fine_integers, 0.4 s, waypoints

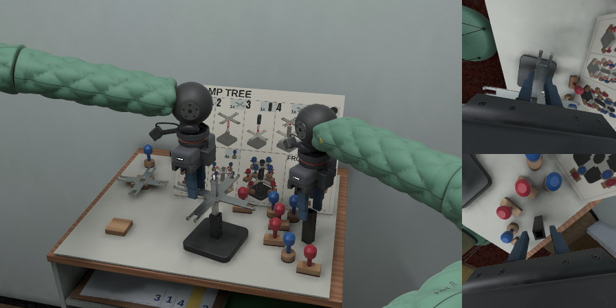R 847 -197 97, 0 0 -100, 91 -40 0, 43. L 772 47 139, 0 -1 -100, 100 -9 0, 22. Camera -49 -377 726, 81 34 -48, 37 -93 -1
84698,-19735,9668,26309,17124,-56,4253,77154,4669,13909,23171,21165,-82,2247

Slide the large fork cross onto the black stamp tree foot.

84687,-19760,8296,26312,17110,-46,4253,77161,4675,9524,23138,21142,-108,0
